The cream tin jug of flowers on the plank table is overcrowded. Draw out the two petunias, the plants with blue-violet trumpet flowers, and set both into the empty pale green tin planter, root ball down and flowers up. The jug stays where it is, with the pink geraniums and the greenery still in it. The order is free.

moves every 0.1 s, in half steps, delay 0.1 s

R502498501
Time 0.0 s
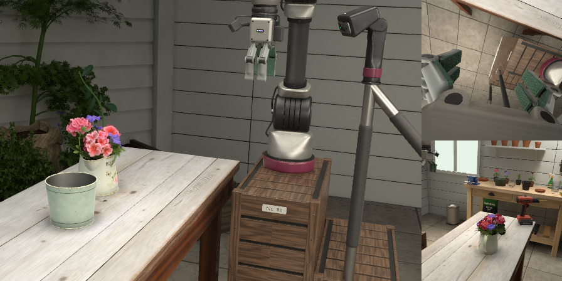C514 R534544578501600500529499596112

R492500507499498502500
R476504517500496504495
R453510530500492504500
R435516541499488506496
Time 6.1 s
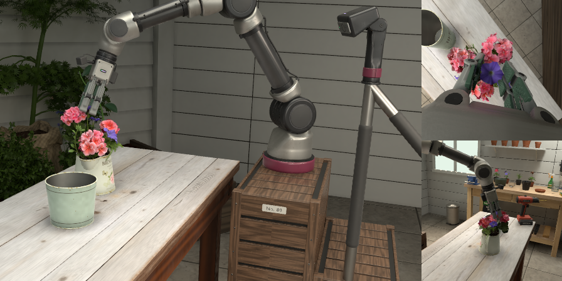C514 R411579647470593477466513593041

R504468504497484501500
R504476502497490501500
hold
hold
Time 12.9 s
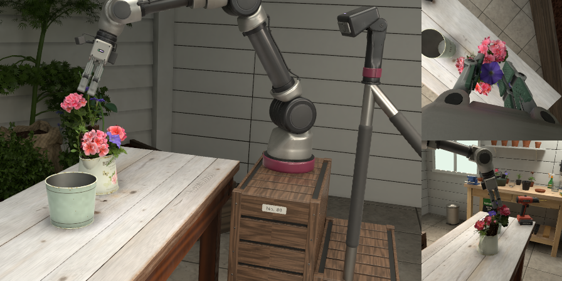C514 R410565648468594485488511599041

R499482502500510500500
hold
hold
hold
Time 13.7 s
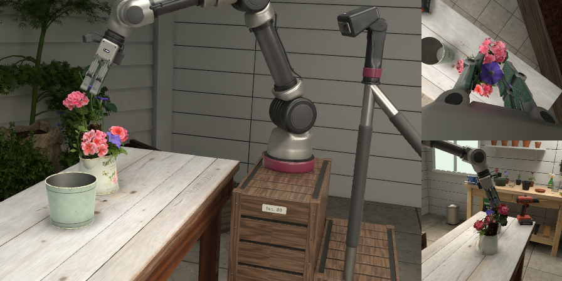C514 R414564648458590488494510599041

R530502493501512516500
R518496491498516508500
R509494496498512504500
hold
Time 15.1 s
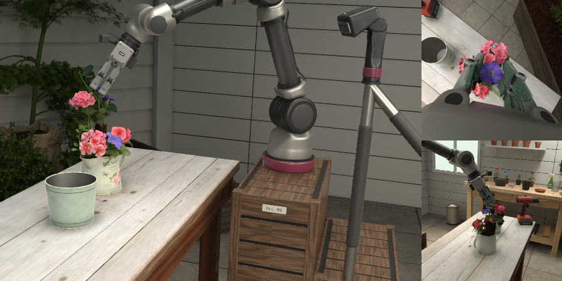C514 R420564648448584484485509598041

R492498498506464496500
R493498496508462497500
R493498496508464497500
R496498498505478498500
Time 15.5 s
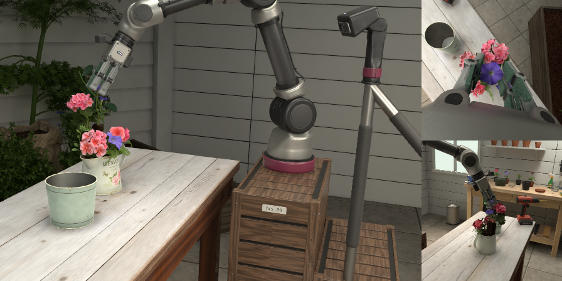C514 R418564647456586474459506591041

hold
hold
R501498503501490503500
R501498503500480504500
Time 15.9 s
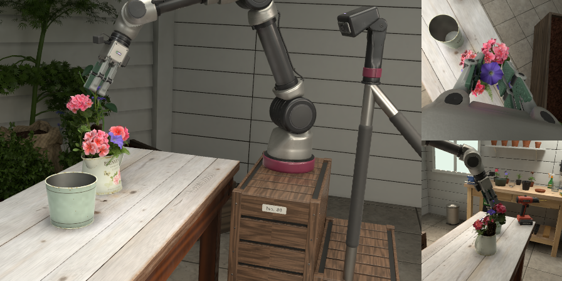C514 R417564646460587471450505587041

R499500502501478503500
R500500500501478503500
R498500499499478502500
R496500500499478502500
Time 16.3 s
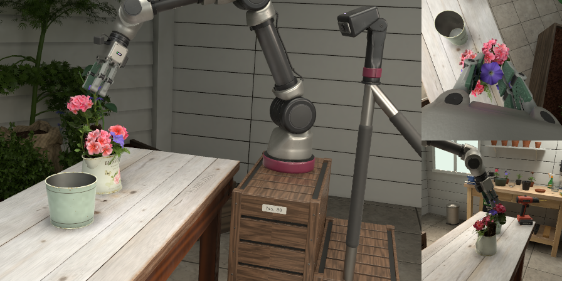C514 R416565646463586465437504578041

R496500500499478502500
R496500500497480501500
R497498501497488501500
hold
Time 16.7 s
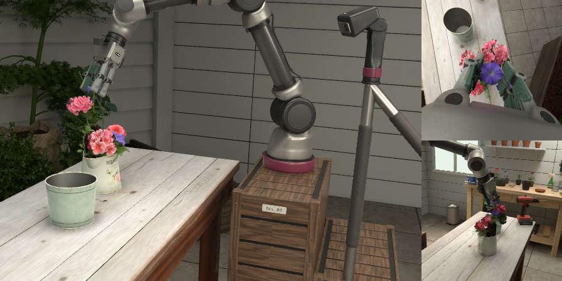C514 R415565646468585458426505567041

hold
R506498501501514503500
R510498503498528504500
R512496504498534504500
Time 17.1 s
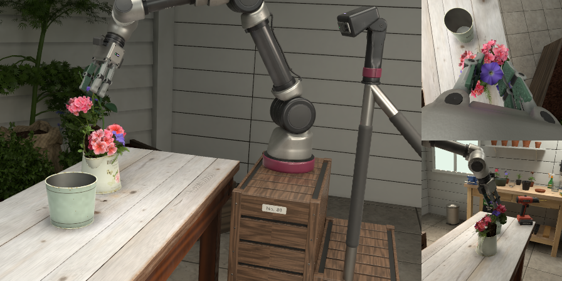C514 R415566647467585459428505569041

R512498504499536502500
R511496501499536502500
R512496499499536502500
R512498499501538503500
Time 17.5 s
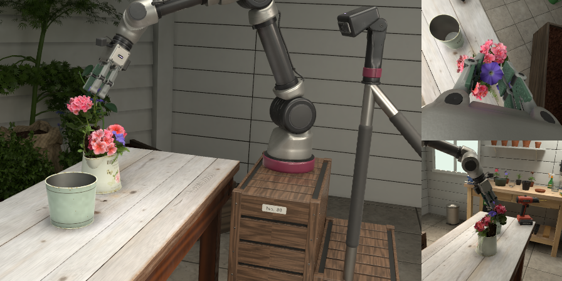C514 R417566647455584469448504585041

R512498499501538503500
R510498498498534504500
R508498497498528504500
R508498497498526504500
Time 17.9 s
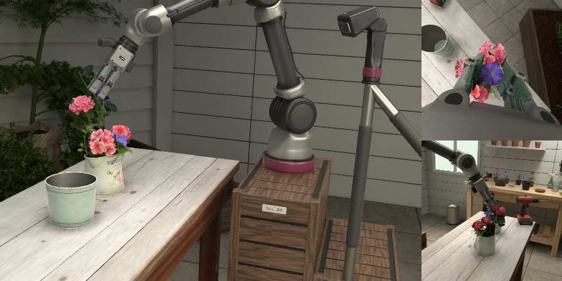C514 R418566647447583482472503596041

R511498496498526504500
R513496497498524508500
R514494498498522508500
R513488497496514507500
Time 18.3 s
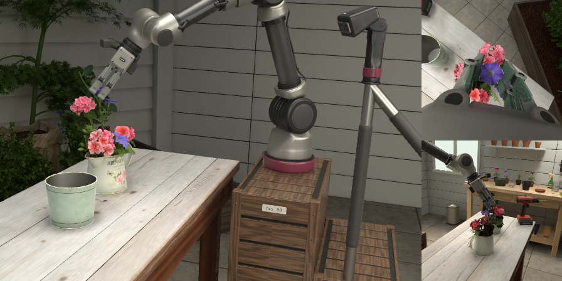C514 R420566647442581493491502600041

R507482499
R504484500
hold
hold
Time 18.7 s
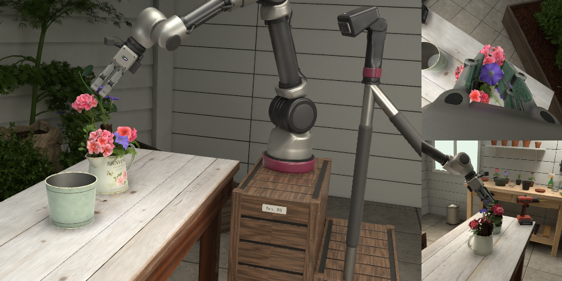C514 R421564647439579496497503600041

hold
R503504499504486502500
R501512498505470503500
R499508497504466500500
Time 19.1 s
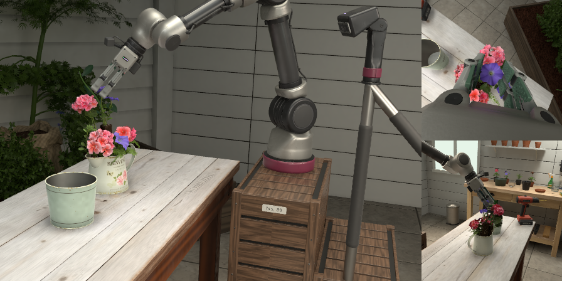C514 R421565646439579492489501599041

R496500498503468499500
R497498496501468498500
R497498496501468498500
R497498496503470499500
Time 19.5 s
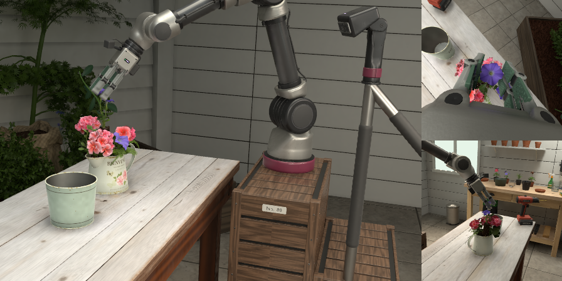C514 R420567645443579478465501594041

R499500497502470501500
R499500497503468499500
R499500497503472499500
R501506498500492500500
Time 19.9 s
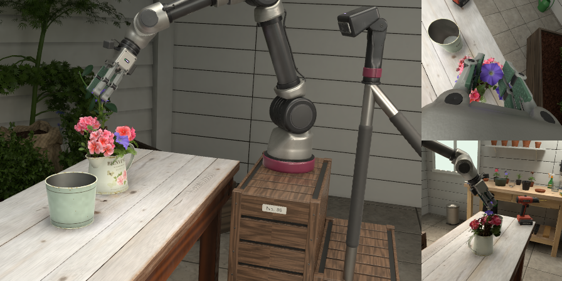C514 R419567645450580467445500584041

R506512501500514500500
R509518500501526498500
R507524499501528498500
R505534498501526498500
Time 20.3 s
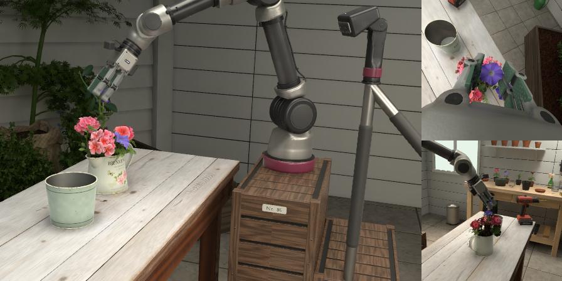C514 R420567645446579472454500589041

R505540498499522497506
R505534498499514497500
hold
R503516495499502497500
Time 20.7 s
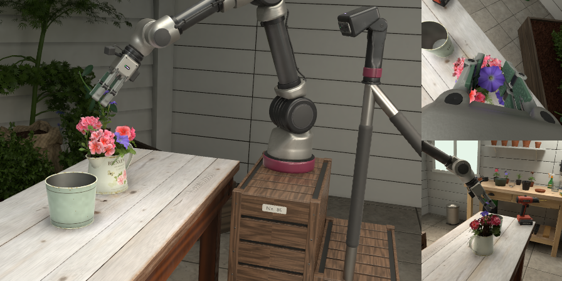C514 R421571645442579479466500594041

R502514496
R504514497499500497504
hold
hold
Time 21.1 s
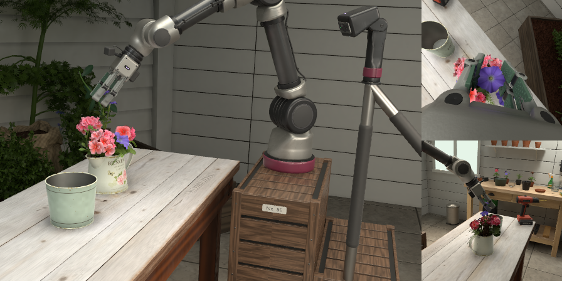C514 R421572645443580479466500594040

R501512498500502500504
hold
hold
R503498499
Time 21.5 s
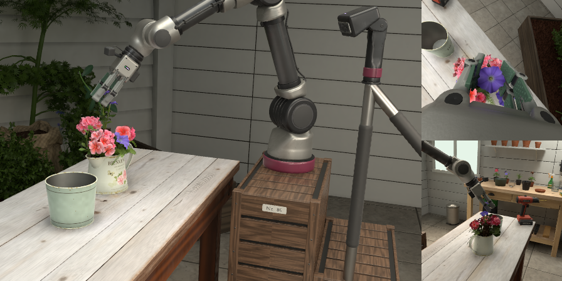C514 R421572645443579479466500594040

R503486499
R506474501500506500500
R510464503500510500500
R509458504500512500500
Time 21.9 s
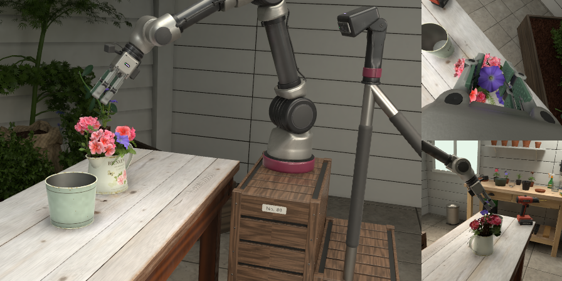C514 R421569646443580481469500595040

R507458504500510500500
R504472502
R503488499500502500500
hold
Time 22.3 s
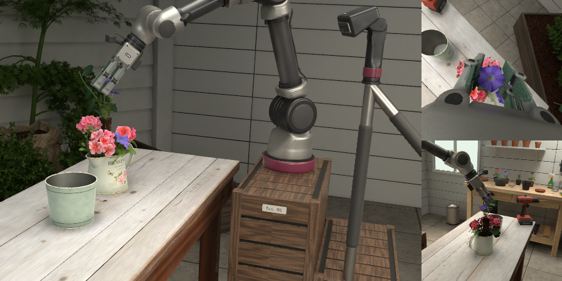C514 R422562646442580484474500597040

hold
R502476501500498500500
R502450501
R504426502500498500500
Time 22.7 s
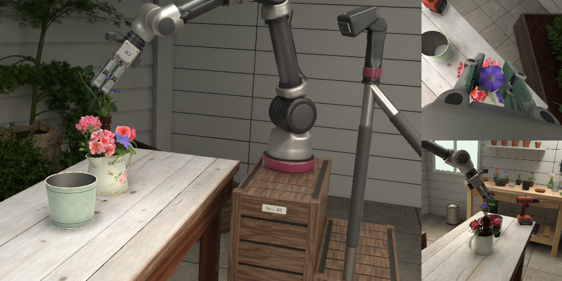C514 R422559646442580484474500597040

R503412499500496500500
R503406499
R501406498500496500500
R502410492500496500500
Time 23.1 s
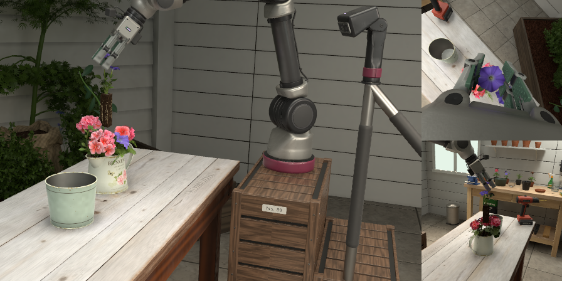C514 R422541646443580483472500596040

R499418479500494500500
R492446445501490498500
R485474410501486498500
R482494393502484501500
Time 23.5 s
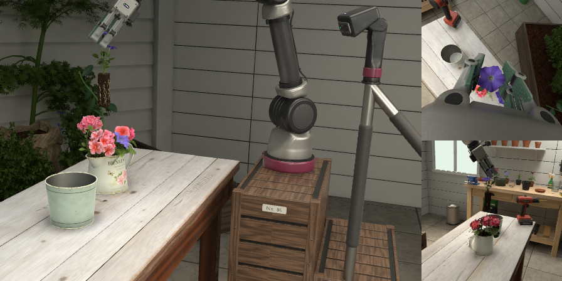C514 R421527637445581480466500594040

R484500389500482500500
R484504389498482499508
R484508389498482499500
R484520394500482500500
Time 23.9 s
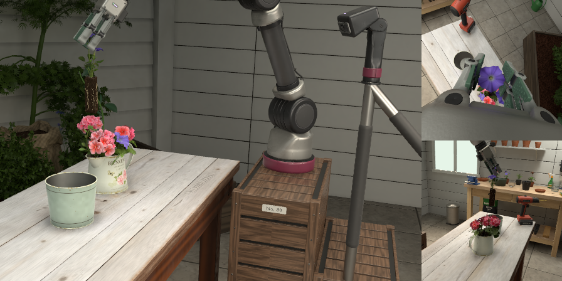C514 R416528613449582474454500589040

R484536398501482498500
R484550402498484499500
R486558408498484499500
R489562411500482500500
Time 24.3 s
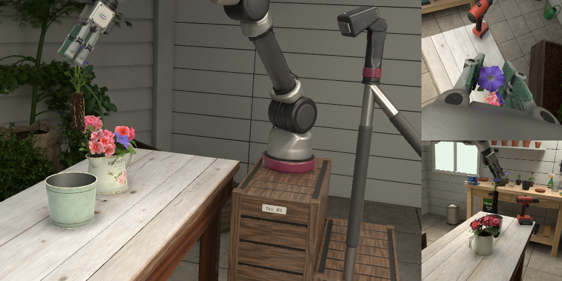C514 R412537591453582468444500583040

R488564413501482498500
R488562420498484499500
R490560430498486499500
R496548455
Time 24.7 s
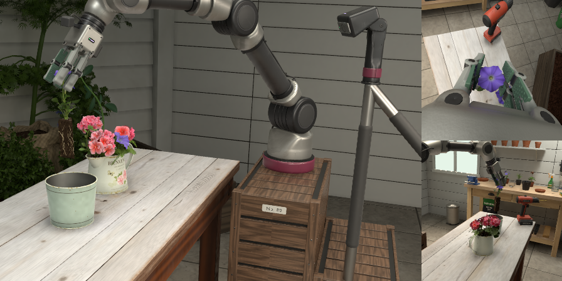C514 R409551573459583463434501575040

R498538481
R502518496
hold
hold
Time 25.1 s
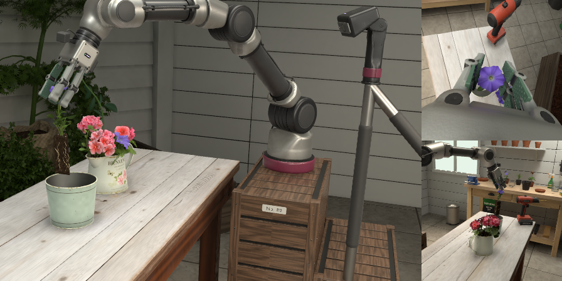C514 R408558568460583462432501574040

hold
hold
hold
R503494504
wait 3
R504514502
R502534501
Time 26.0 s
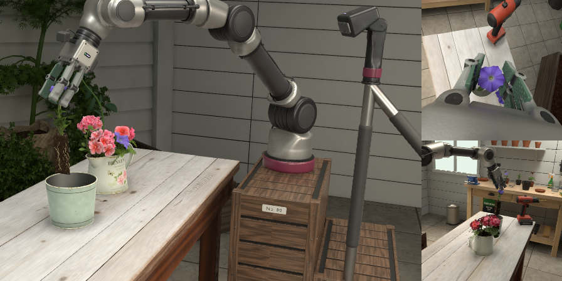C514 R408558568460583462432501574040

R499554502
R501564503
R501570503
R501568503497500501500
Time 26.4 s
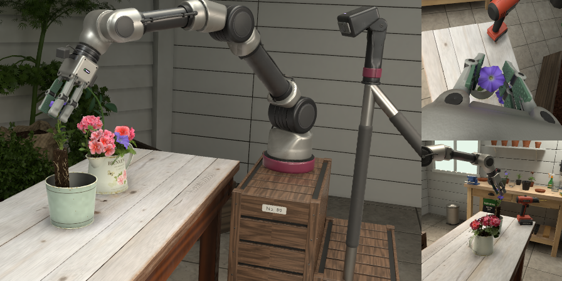C514 R408570568460583462432501574040

R503566504
R504558502500500500500
R504540502
R504526502
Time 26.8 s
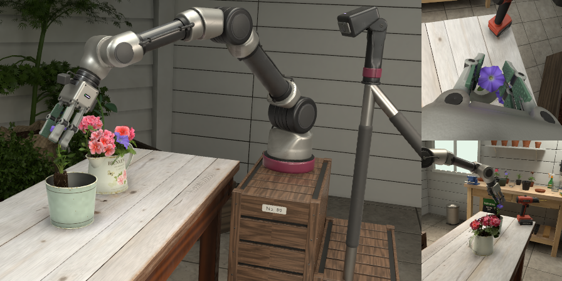C514 R408585569459583461432502574040

R504516502
R502512501500500500514
R504504502
R504498502
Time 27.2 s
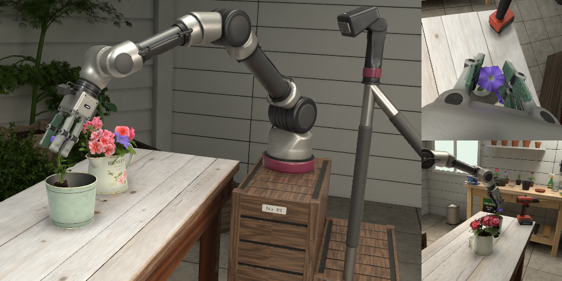C514 R408590568460583461432501574040

hold
hold
hold
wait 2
R511480510
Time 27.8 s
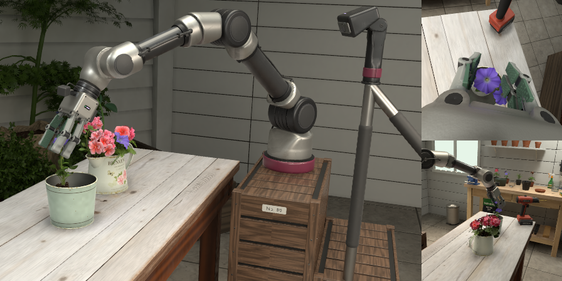C514 R408591569460583461432501574054

R520462519500500500504
R526446524
R530444529500502500505
R536458536501512503500
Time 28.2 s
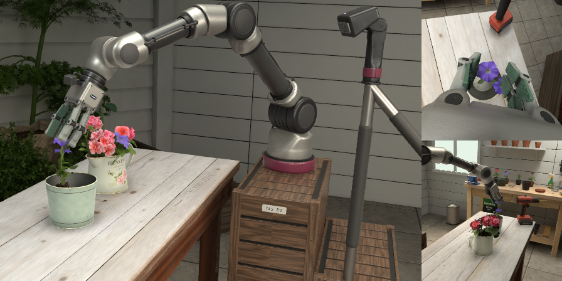C514 R412583572459583461433502574054

R538478541502526505506
R538494541501532507500
R538500541500534509500
R538502541501534507500
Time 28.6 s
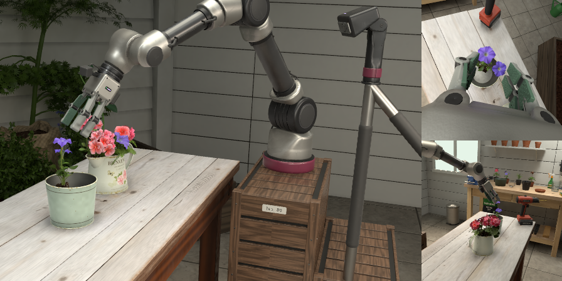C514 R419579581450581470448499585060

R538502539501534507500
R536504540501536507503
R535506542500536509500
R535508542500534509500
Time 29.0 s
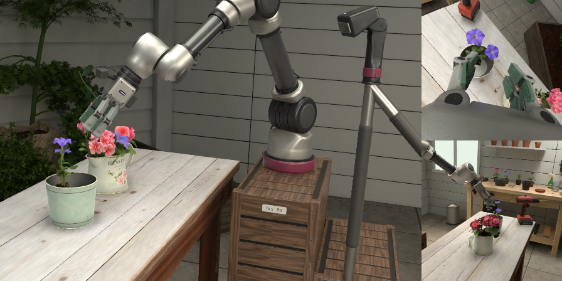C514 R427581590439578486472495596063

R537508543501534507500
R534508544499536506500
R532510543498536508500
R531514545501536507500
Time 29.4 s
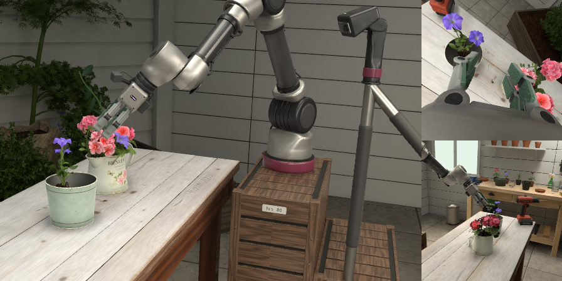C514 R434583599433575503498495600063

R533514546501534507503
R533514546501534507500
R532516547501536507500
R530518547501536507500
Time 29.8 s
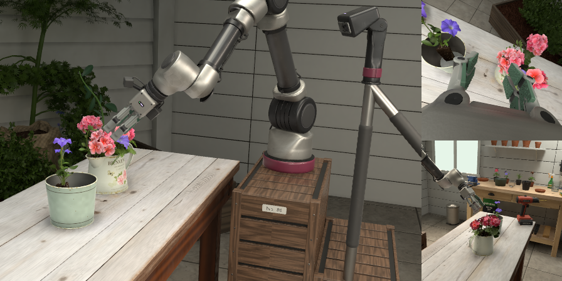C514 R441587609432571521524495597066

R530520547501536507500
R530520547501536507500
R529520546502534505500
R527516540502530505500
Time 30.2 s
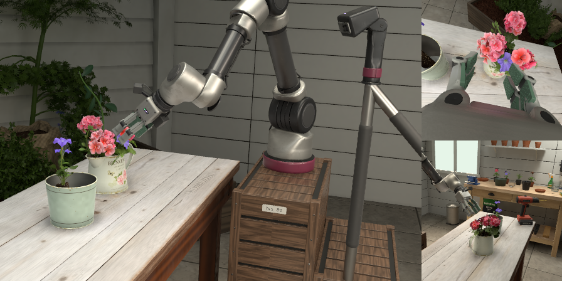C514 R447592619436567538549497587066

R522512531502524505500
R514506516
R506500505500504500500
hold
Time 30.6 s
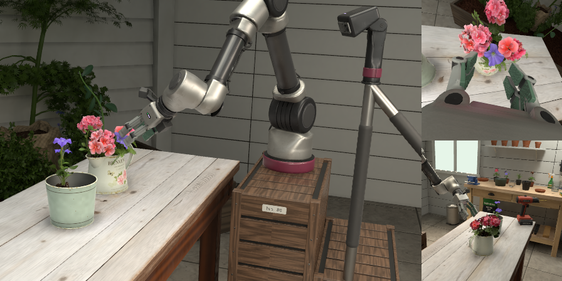C514 R450594624440564547560497580066

hold
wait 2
R500498500
hold
hold
